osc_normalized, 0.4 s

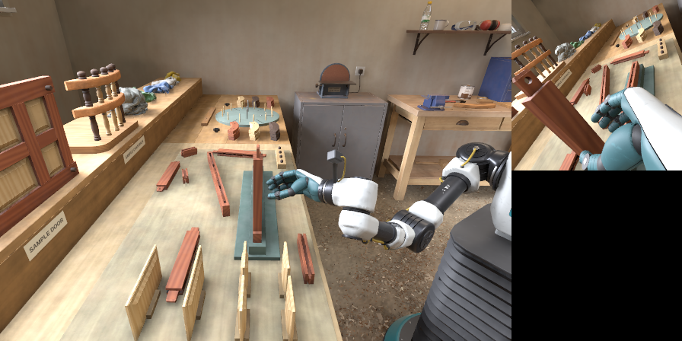R 695 -389 214, 77 -52 -36, -55 -84 5, 42, tips 15 19 124, 21 75 125, 4 76 125, -13 76 122, -27 77 109. Base. Camera 1090 145 598, -48 -76 -44, -84 54 1

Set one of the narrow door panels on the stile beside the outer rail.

[0.007, 0.172, -0.069, 0.039, 0.244, 0.331, 0.22, 0.001, 0.018, -0.003, 0.000, -0.011, 0.000, -0.001, -0.023, 0.000, 0.000, -0.022, -0.001, 0.000, -0.022, 0.000, 0.000, 0.000, 0.000]
